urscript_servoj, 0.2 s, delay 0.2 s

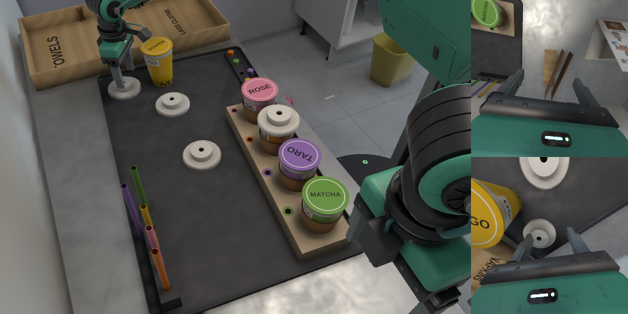R joints 78 38 -86 60 -97 82 -127, 741 -356 838, 0 0 -100, 50 87 -1, 69. L joints 101 69 -84 99 97 -106 30, 548 452 1097, 0 0 -100, 1 100 0, 99. Torso joints 610. Camera 764 569 1516, -22 -61 -76, -94 35 -1
servoj([1.3563, 0.6571, -1.4971, 1.0503, -1.6927, 1.4384, -2.2215]) # right
rq_move(96) # right
servoj([1.7702, 1.2058, -1.4642, 1.7221, 1.6923, -1.8457, 0.5292]) # left
rq_move(26) # left
set_torso([0.610])

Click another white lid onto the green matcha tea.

servoj([1.3178, 0.6451, -1.4903, 0.9019, -1.6928, 1.3843, -2.2115]) # right
